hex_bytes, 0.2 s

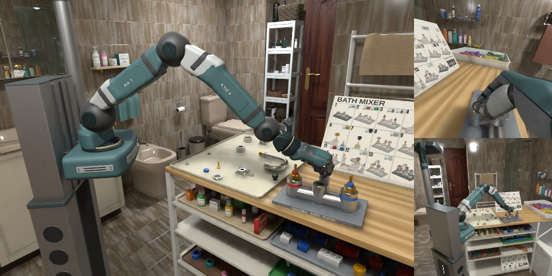R 354 387 787, 48 81 34, 69 -11 -71, 0, tips 16 36 123, 17 54 124, 7 45 63. Base. Camera 1359, -1 31 95, 100 4 0

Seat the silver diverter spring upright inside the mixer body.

80680080079C87C806FFF800800800800800800800800800800800800
